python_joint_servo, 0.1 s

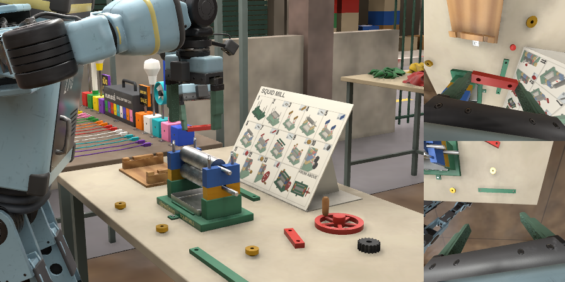R joints 106 69 -82 113 -83 101 1, 397 -357 316, -1 0 -100, 70 -71 0, 106. L joints 115 62 -119 119 91 -60 -12, 402 266 177, 8 -22 -97, 92 40 -1, 92. Torso joints 503. Base. Camera 421 -1522 544, 1 97 -23, 100 -1 -2
right.servo_j([1.854, 1.196, -1.432, 1.977, -1.451, 1.765, 0.017])
right.gripper.move(0.106)
left.servo_j([2.004, 1.085, -2.073, 2.072, 1.595, -1.039, -0.218])
left.gripper.move(0.092)
torso.move(0.503)
base.move(0.000, 0.000, 0.000)

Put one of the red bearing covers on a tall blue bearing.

right.servo_j([1.853, 1.197, -1.433, 1.977, -1.451, 1.764, 0.016])
left.servo_j([2.010, 0.980, -2.028, 2.145, 1.561, -1.054, 0.001])
left.gripper.move(0.082)
